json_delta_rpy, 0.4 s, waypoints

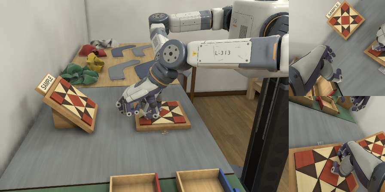R 485 129 21, -1 1 -100, 71 71 0, 14, tips 18 27 107, 17 66 109, 6 45 63, -10 43 56, -22 42 51. L 551 308 123, 0 0 -100, -97 26 0, 30, tips 16 -16 107, 16 -78 107, 6 -43 74, -10 -40 66, -21 -39 60. Camera 587 899 475, -8 -90 -43, -100 9 0

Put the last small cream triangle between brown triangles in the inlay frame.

{"right": {"position": {"x": 0.1, "y": 0.0, "z": -1.9}, "grip": 0.00, "thumb": {"thumb_x": 0.0, "thumb_y": 1.0, "thumb_z": -0.5}, "index": {"index_x": 0.5, "index_y": -2.5, "index_z": -1.1}, "middle": {"middle_x": 0.0, "middle_y": 0.0, "middle_z": -0.1}, "ring": {"ring_x": -0.1, "ring_y": 0.3, "ring_z": -0.2}, "little": {"little_x": 0.5, "little_y": -0.5, "little_z": 0.7}}, "left": {"position": {"x": -0.1, "y": 0.1, "z": 0.0}, "thumb": {"thumb_x": -0.8, "thumb_y": -0.4, "thumb_z": -0.1}, "index": {"index_x": -0.8, "index_y": -0.4, "index_z": 0.0}, "middle": {"middle_x": 0.0, "middle_y": -0.1, "middle_z": -0.3}, "ring": {"ring_x": 0.0, "ring_y": 0.0, "ring_z": -0.5}, "little": {"little_x": 0.1, "little_y": 0.0, "little_z": 0.0}}}
